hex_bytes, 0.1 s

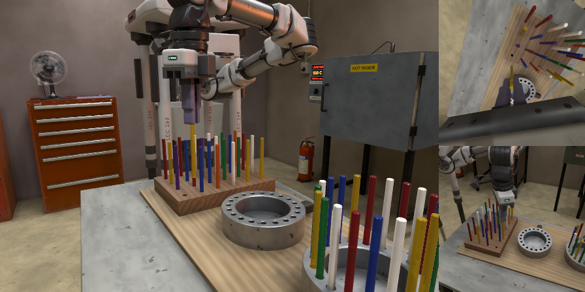R -54 76 558, -1 100 1, 43 0 90, 7. Base. Camera 289, 0 23 97, 100 2 0

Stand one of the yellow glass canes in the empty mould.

6D47AD7FF800800800FF8800800800
